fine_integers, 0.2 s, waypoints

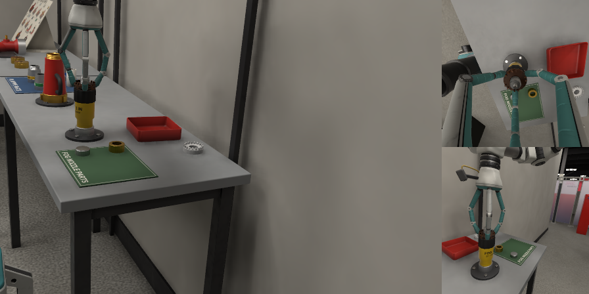R 370 9 908, 0 0 -100, 76 -65 0, 49, tips 0 -32 199, 27 15 199, -26 15 200. Base. Camera 131 -1207 1189, 46 83 -33, 89 -45 10
37036,853,90814,-28482,-13217,30,4906,0,-3158,19918,2693,1532,19944,-2636,1478,19960,0,0,0

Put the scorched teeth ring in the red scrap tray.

37017,828,92122,-28469,-13211,37,3319,0,-1652,19535,929,641,19482,-801,422,19400,3,19,2
